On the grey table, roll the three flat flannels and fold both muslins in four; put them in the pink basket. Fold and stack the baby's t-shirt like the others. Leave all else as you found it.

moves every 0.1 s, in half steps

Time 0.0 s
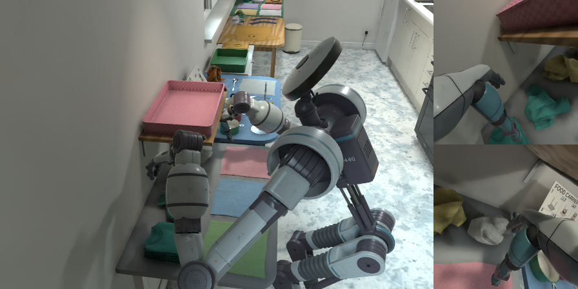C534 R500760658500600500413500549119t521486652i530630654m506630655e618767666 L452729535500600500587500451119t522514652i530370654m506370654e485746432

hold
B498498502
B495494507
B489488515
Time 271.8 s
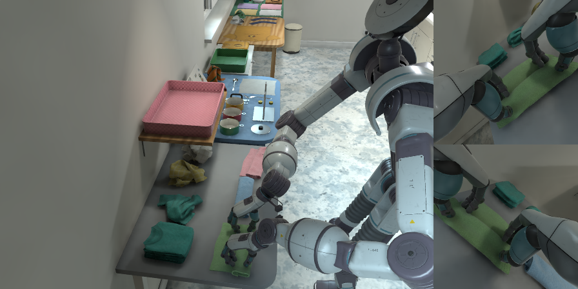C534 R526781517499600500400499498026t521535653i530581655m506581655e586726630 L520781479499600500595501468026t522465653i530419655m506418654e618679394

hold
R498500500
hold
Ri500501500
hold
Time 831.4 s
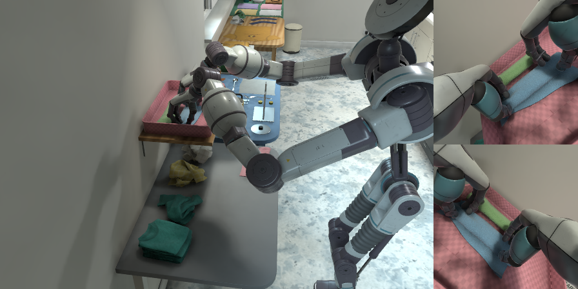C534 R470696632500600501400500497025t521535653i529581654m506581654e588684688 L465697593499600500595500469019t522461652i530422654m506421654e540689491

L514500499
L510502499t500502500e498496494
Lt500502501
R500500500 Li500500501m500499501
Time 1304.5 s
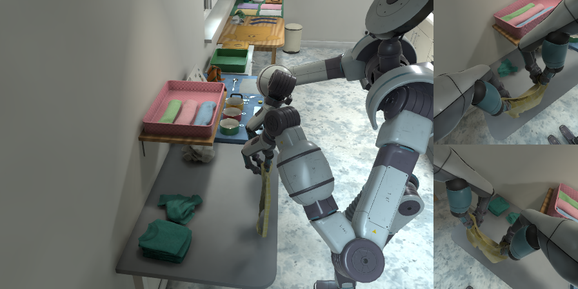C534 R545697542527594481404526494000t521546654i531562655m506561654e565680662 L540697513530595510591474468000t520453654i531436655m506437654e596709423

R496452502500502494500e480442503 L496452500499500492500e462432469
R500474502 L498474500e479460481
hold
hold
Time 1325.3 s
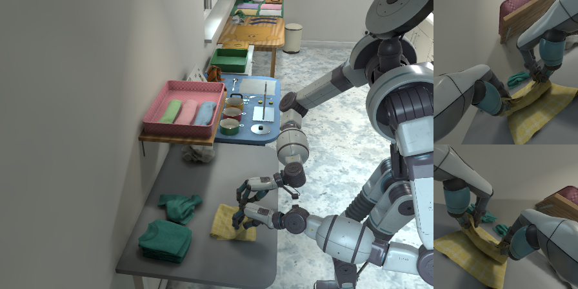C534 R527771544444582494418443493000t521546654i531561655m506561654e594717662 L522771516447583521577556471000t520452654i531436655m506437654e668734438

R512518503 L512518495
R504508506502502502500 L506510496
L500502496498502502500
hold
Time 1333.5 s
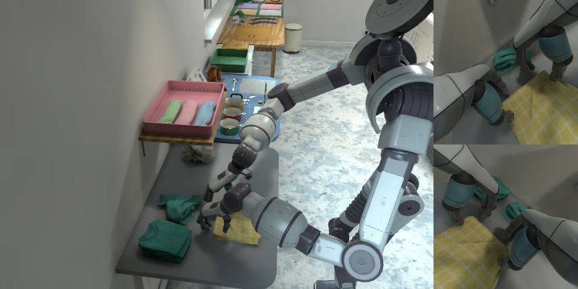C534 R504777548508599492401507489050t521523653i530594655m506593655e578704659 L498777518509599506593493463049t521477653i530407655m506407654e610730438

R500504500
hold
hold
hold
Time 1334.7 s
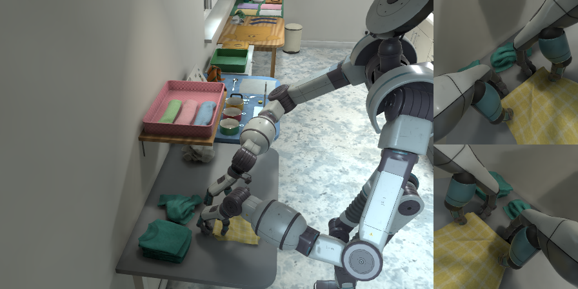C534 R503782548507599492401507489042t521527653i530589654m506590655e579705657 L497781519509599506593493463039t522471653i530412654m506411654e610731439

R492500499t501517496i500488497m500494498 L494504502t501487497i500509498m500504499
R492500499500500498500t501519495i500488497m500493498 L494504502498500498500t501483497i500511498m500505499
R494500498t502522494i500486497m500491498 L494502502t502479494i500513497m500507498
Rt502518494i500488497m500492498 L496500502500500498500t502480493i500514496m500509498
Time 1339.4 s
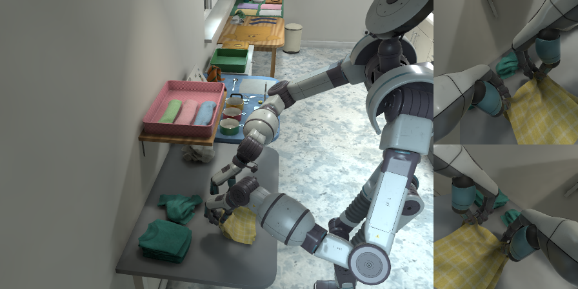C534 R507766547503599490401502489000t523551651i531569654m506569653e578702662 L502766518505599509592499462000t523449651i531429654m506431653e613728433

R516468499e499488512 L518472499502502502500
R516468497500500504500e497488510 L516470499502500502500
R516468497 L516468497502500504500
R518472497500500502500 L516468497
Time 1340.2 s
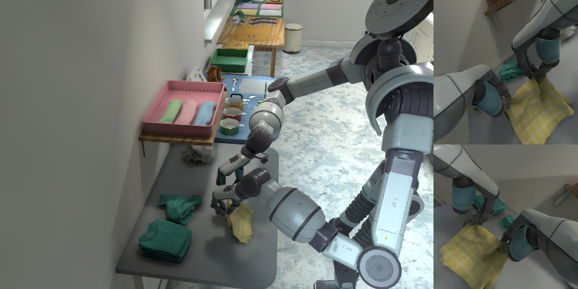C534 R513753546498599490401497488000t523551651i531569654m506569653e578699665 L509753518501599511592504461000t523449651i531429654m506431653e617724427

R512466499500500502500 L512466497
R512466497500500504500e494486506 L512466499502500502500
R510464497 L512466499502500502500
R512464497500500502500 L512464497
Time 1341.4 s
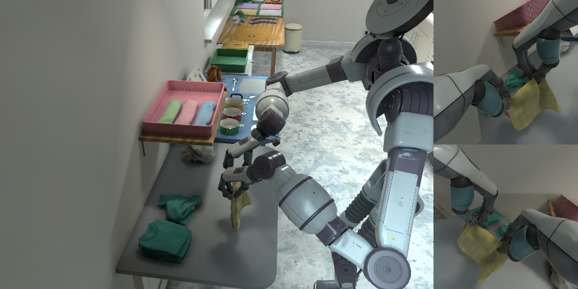C534 R520731545491599489401490488000t523551651i531569654m506569653e576692668 L515731517495599513591510461000t523449651i531429654m506432652e617717420

R506482500500500502500 L504482500
hold
hold
R500500500
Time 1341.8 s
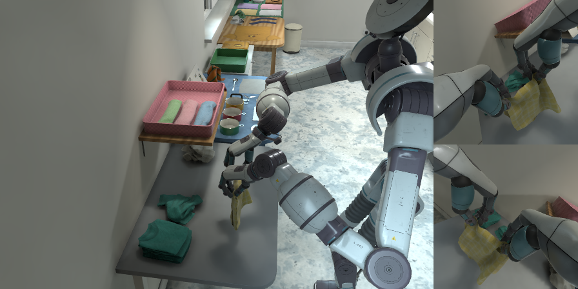C534 R520730545491599489401489488000t523551651i531569654m506569653e575691668 L516730517495599514591510461000t523449651i531430654m506432652e617717419

hold
hold
hold
hold
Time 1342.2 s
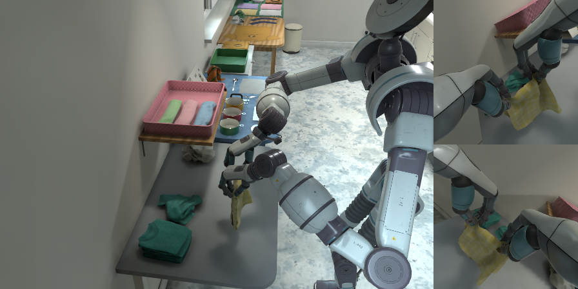C534 R520729545491599489401489488000t523551651i531569654m506569653e575691668 L516729517495599514591510461000t523449651i531430654m506432652e617717419

hold
hold
hold
hold
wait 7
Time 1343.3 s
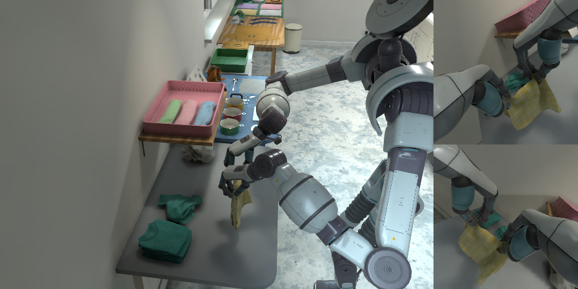C534 R520729545491599489401489488000t523551651i531569654m506569653e575691668 L516730517495599514591510461000t523449651i531430654m506432652e617717420

R503474508 L503474508
R505450516500500498500 L505450514498500498500
R505432520500500496500e489462517 L505432520
R506438522e489462517 L505438520498500496500
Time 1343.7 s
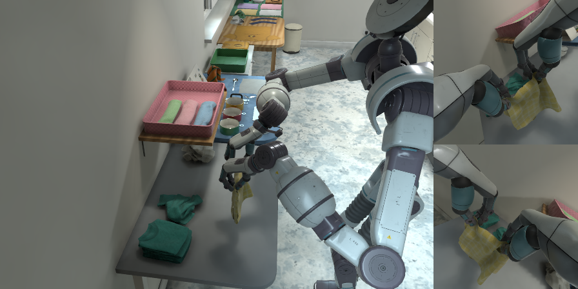C534 R521721547492599488401490488000t523551651i531569654m506569653e574687670 L517721519495599513591510461000t523449651i531430654m506432652e611715420

R505436520e489462517 L505436520
R505436520502500496500 L505436520500500496500
R505436520 L505436520
R505438520500500496500 L506436522498500496500
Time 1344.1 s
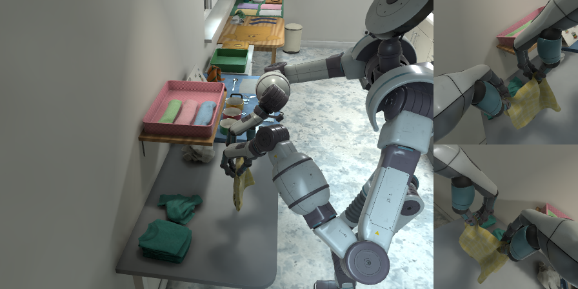C534 R522708551494599489401492488000t523551651i531569654m506569653e572680673 L518708523497599513592508461000t523449651i531430654m506432652e601713424

R504438524500500496500 L504438524
R504438528e497458518 L504438528
R504440530 L502442530500500498500
R504442534 L502442534
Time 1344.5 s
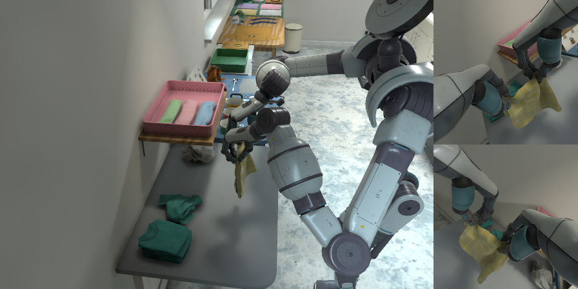C534 R523696557495599489401494488000t523551651i531569654m506569653e572672677 L519696528498599512592506461000t523449651i531430654m506432652e589710429

R503446538 L502446536
R503446540 L503446540
R501448542500500500500 L503446542500500502500e438478538
R501446542500500502500 L501446544e437456520
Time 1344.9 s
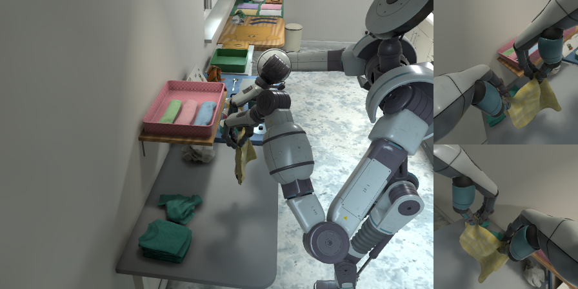C534 R524685565495599489401494488000t523551651i531569654m506569653e575667683 L519685536498599512592506461000t523449651i531430654m506432652e576707437

R501448542 L501446542e439442510
R503448540 L501446540502500500500e440434506
R503448542 L503448542e443438510
R503448542500500500500 L503448542502500502500e444430506
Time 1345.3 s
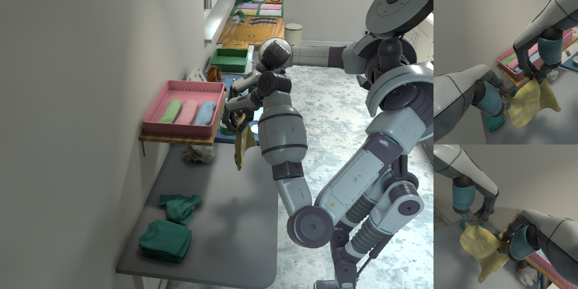C534 R524674573494599489401493488000t523551651i531569654m506569653e579660689 L520675544498599512592507461000t523449651i531430654m506432652e564694440

R501446544500500502500 L501446544e446418504
R501448544 L501448542e451424509
R501452544 L499450544e455428515
R499456544500500502500 L499454546502502502500e458440525
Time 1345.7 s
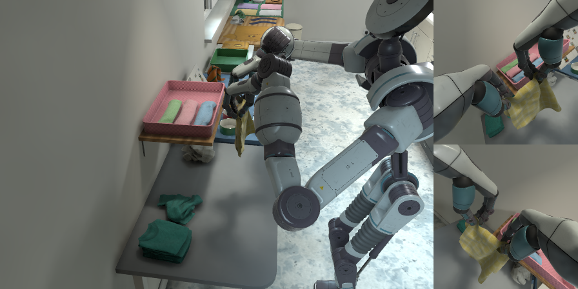C534 R524664582493599489401492488000t523551651i531569654m506569653e584654696 L520664553497599512592508461000t523449651i531430654m506433652e553679442

R495458548 L495456546502500504500e460458537
R493464551500500504500 L495466548502500504500e463476545
R492466553498500506500 L494468553504500506500e466458534
R492470553498500506500 L492470555504500506500e468452528
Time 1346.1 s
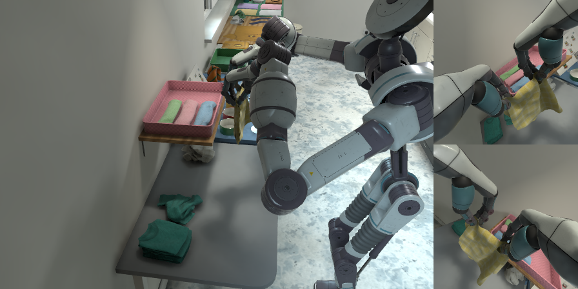C534 R523656592490599489401489488000t523551651i531569654m506569653e591651702 L519656563494599514592511461000t523449651i531430654m506433652e545670450

R492472555498500506500 L490470553502500506500e471462538
R492472553 L490472553502500506500e471478550
R492474555500500506500 L492472555502502506500
R490476555500500506500 L490476555502500506500
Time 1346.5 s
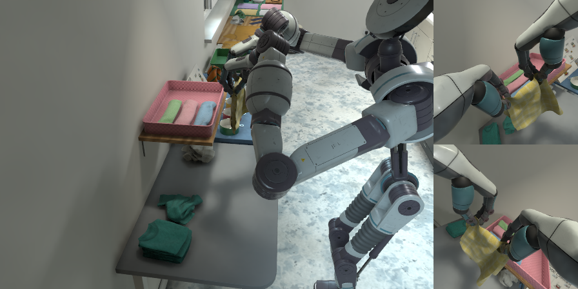C534 R521651603487598488402485488000t523551651i531569654m506569653e599649708 L517651574491598515591515461000t523449651i531430654m506433652e539664459

R490472555498500506500 L490472553504500506500
R490472555498500506500e546486527 L490472553504500506500
R490474555 L492474553502500506500
R492472553498500506500 L492474553502500506500
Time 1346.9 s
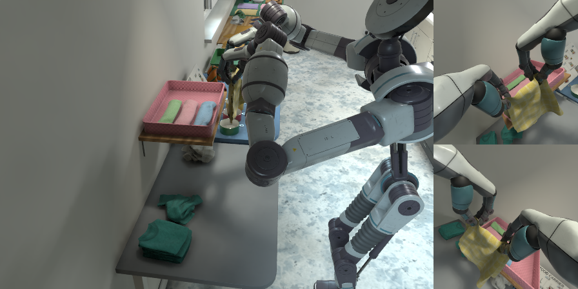C534 R519645614483598488403481488000t523551651i531569654m506569653e608647714 L514645585487598517590519462000t523449651i531430654m506433652e534661470

R490474553498500506500 L490474553502500506500
R490476555498500506500 L488476553502500506500
R486478553500500506500 L486478553502500506500
R484480555500502506500 L484480553502500506500
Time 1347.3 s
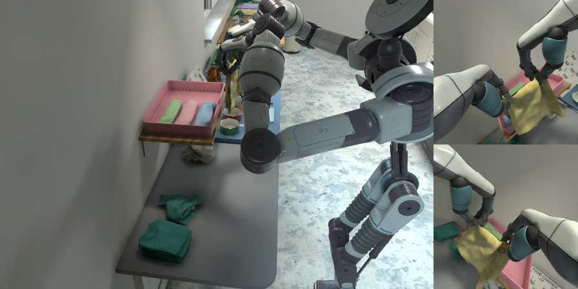C534 R516640625479597487403477488000t523551651i531569654m506568653e616646717 L512640596484597518590522462000t523449651i531430654m506433652e531657480

R479486552498502506500 L479486552502500506500
R476490552498500504500 L476490552502500506500e493486537
R471496550500500504500 L471496550e494488532
R469498550500500506500 L469498548502500504500
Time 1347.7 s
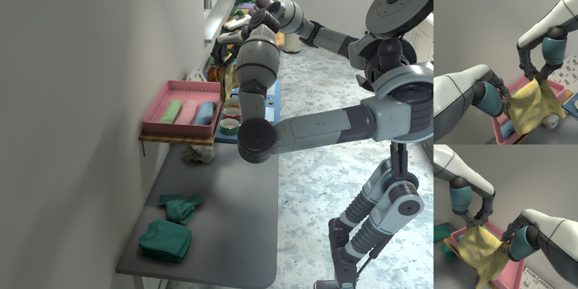C534 R511637635476596486404474488000t523551651i531569654m506568653e621645719 L507637607481596519589526462000t523449651i531430654m506433652e529654489

R467502550 L469502548502500504500
R467502550498500504500 L467502548504500506500
R467498550498500506500 L467500550504500506500
R469502550 L467502548502500506500
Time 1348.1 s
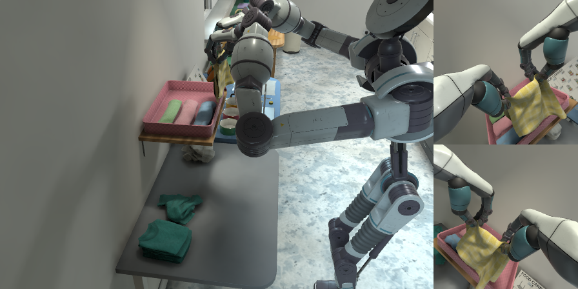C534 R505638646473595486405471488000t523551651i531569654m506568653e625646720 L500638617478595521588528463000t523449651i531430654m506433652e529653496

R469502550500502504500e512498505 L469500550502500506500
R467500550500502506500 L467500548502500506500
R467500550500500506500 L467502548
R467500550500500506500 L467502548502500506500e500490534
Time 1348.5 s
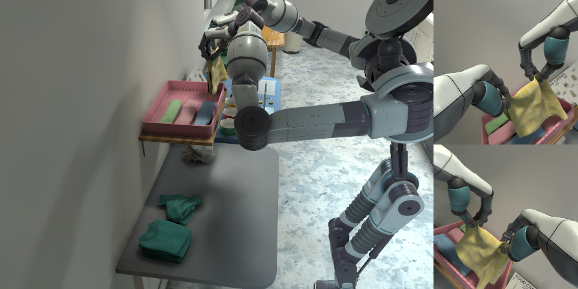C534 R498638656470594486406468488000t523551651i531569654m506568653e626646721 L493638627476595521588531463000t523448651i531429654m506433652e528652505

R467502550 L467502550
R469502546498500504500 L469502546502500506500
R480502529 L480502529
hold
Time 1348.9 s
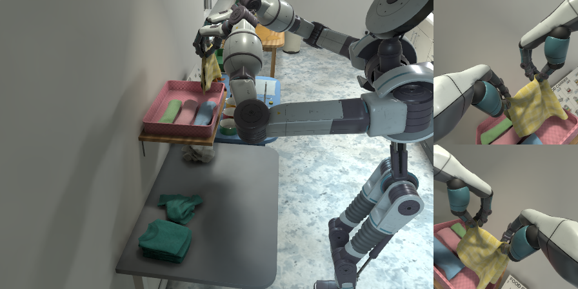C534 R492638665468594485407466488000t523551651i531569654m506568653e626647721 L488638636473594522587533463000t523449651i531430654m506433652e528651511

hold
R502498496502502502500
hold
hold
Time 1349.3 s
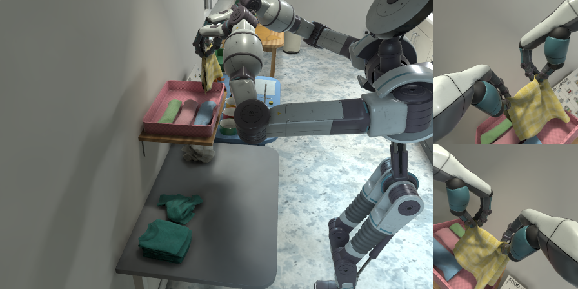C534 R492638665467593486407465489000t523551651i531569654m506568653e627647721 L488638636473593523586534463000t523449651i531430654m506433652e528651511

hold
hold
L500500500
L500500500
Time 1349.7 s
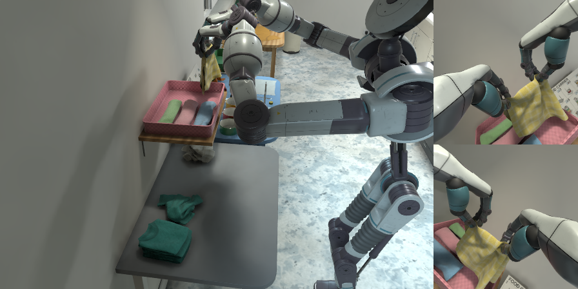C534 R492638665467593486407465489000t523551651i531569654m506568653e627647721 L487638636473593523586534463000t523449651i531430654m506433652e528651511

R498500500
R498500500
hold
hold
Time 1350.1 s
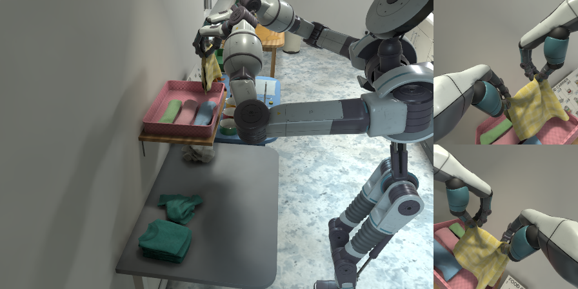C534 R492638665467593486407465489000t523551651i531569654m506568653e626647721 L487639636473593523586534463000t523449651i531430654m506433652e528651511

hold
L500498500
hold
hold
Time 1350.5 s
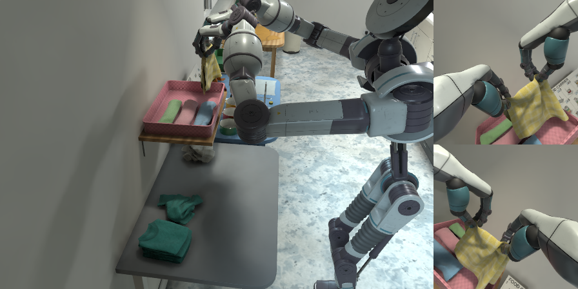C534 R492638665467593486407465489000t523551651i531569654m506568653e626647721 L487638636473593523586534463000t523449651i531430654m506433652e528651511

hold
hold
hold
hold
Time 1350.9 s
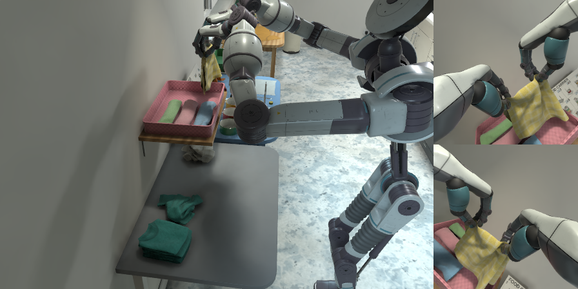C534 R492638665467593486407465489000t523551651i531569654m506568653e626647721 L487638636473593523586534463000t523449651i531430654m506433652e528651511

hold
hold
hold
hold
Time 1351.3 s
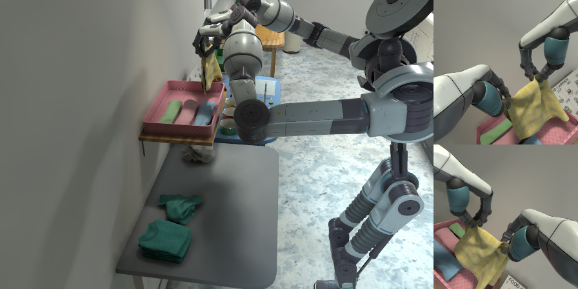C534 R492638665467593486407465489000t523551651i531569654m506568653e626647721 L487638636473593523586534463000t523449651i531430654m506433652e528651511

hold
R498510502500500498500 L498510500
R494518502 L494520500500500498500
R492526503502500498500 L492526501498500498500
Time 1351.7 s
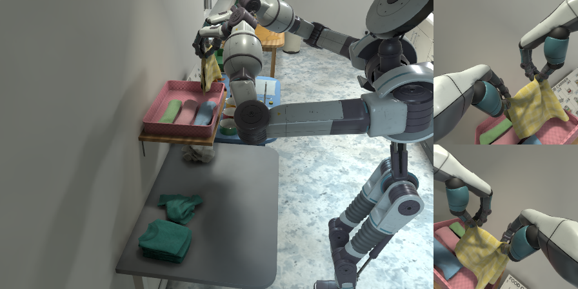C534 R491640665468594486407466489000t523551651i531569654m506568653e626648721 L487640636473594523587534463000t523449651i531430654m506433652e529652511

R492524503502500498500 L492524501498500498500
R492524503502500498500 L492524501498500498500
R494524502502500498500 L494524500
R494524502502500498500 L494522500498500498500
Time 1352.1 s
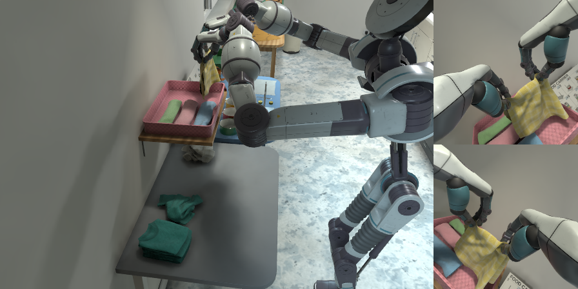C534 R490645666469594487406468488000t523551651i531569654m506568653e626649721 L485645636474594521587532463000t523449651i531430654m506433652e529655511

R492524505 L492524501
R490524505502500498500 L490526501498500498500e500504498
R490526503502500496500 L490526501
R490524501 L490524501500500498500
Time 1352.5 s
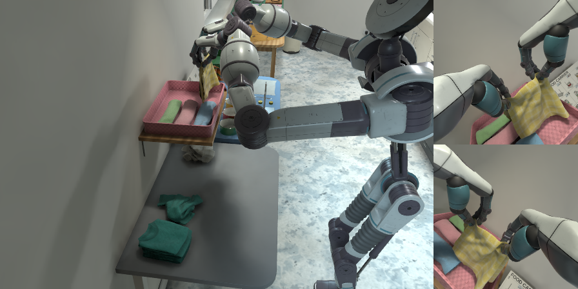C534 R488650666471595488405470488000t523551651i531569654m506568653e625651720 L484650637475595520587531462000t523449651i531430654m506433652e529656511

R490524501500502498500 L488526501500500496500
R488524501500500498500 L488524501
R488524501500500498500 L490522503500500498500
R488524503500500498500 L488524503498500498500
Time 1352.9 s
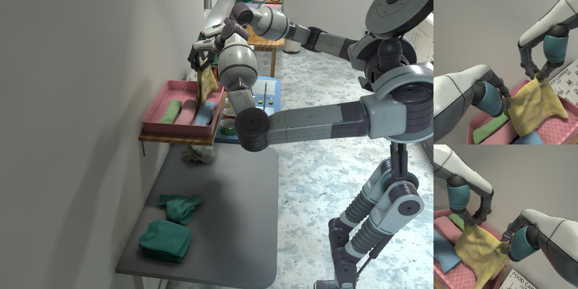C534 R486655666473595488405471488000t523551651i531569654m506568653e623652719 L482655637477595520588529462000t523449651i531430654m506433652e530659511

R486524503500500498500 L486524501
R484522503500500498500e490500497 L484522501500500498500
R484522501502500498500 L484524501500500498500
R482520503502500498500 L482522503500500498500
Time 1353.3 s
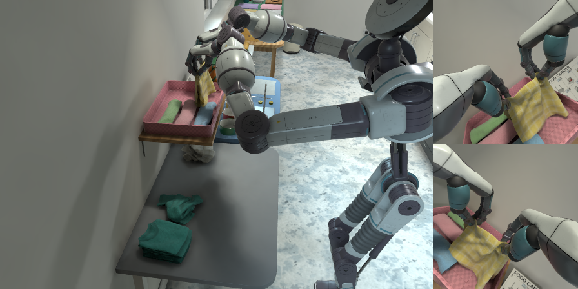C534 R483660667474596488404473488000t523551651i531569654m506568653e621653719 L479660637479596519589527462000t523449651i531430654m506433652e530661511

R480522503500500498500 L482520503500500498500
R480522503500500498500 L480522503498500498500
R480524501500500496500 L480522503498500498500
R480522503 L480520503500500498500e500498502
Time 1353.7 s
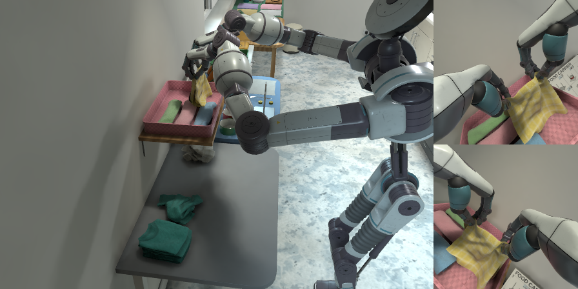C534 R479664668476596488404475488000t523551651i531569654m506568653e618655717 L475665638480596517589525462000t523449651i531430654m506433652e530662512

R480522503502502498500 L482520503500500498500
R482520501502502498500 L480522501500500498500
R482522501 L482522501500500498500
R480522503500500498500 L480522501500500498500
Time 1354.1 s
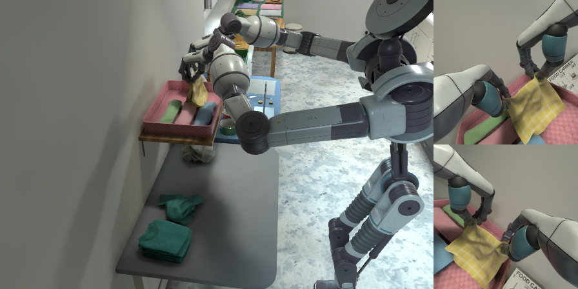C534 R475669668478597489403477488000t523551651i531569654m506568653e615657715 L471669638482597517589523462000t523449651i531430654m506433652e531663513

R480522503500500498500 L480522503498500498500
R480520501500500498500 L480522503498500498500
R480520503502500498500 L480522503500500498500
R480520503502500498500 L482522501500500498500
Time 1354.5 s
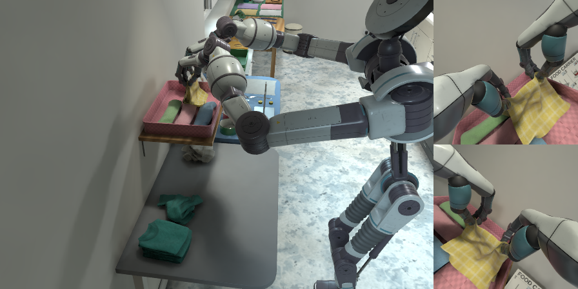C534 R471673669480597489403478488000t523551651i531569654m506568653e611658713 L467673639484597516590522461000t523449651i531430654m506433652e531664514

R480520501500500498500 L482522501500500496500i498519492
R480522501500500496500 L480520503
R482522503 L480520503500500498500
R480522503502500498500 L480520503498500498500
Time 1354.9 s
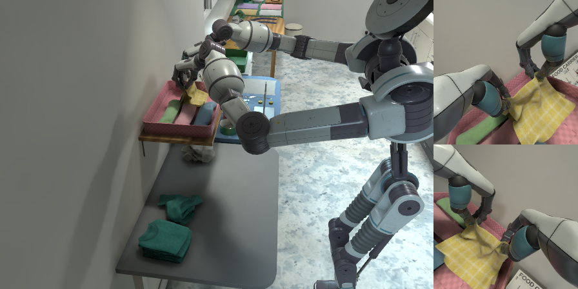C534 R467677669482598489403481488000t523551651i531569654m506568653e608660711 L463678640486598516590519461000t523449651i530429654m506433652e531665516

R480522503502500498500 L480518503
R480520503502500496500 L480516503498500496500
R480518503 L480516501
R480520501500500496500 L480516501500500496500
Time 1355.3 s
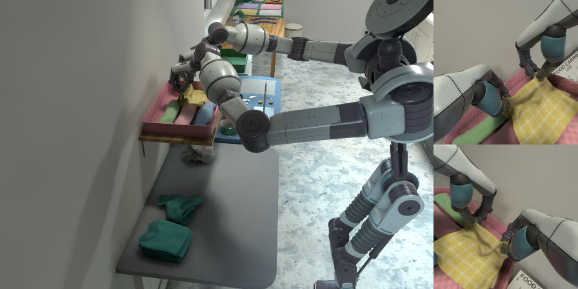C534 R463682670484598490402483487000t523551651i531569654m506568653e604661709 L459681640488598514591516461000t523449651i530429654m506433652e532665519

R480520501500502496500 L480516503m500505498
R480520503502502496500 L480516503498500496500
R480518503502500496500 L482516503
R480520503 L480516503498500498500i499520492
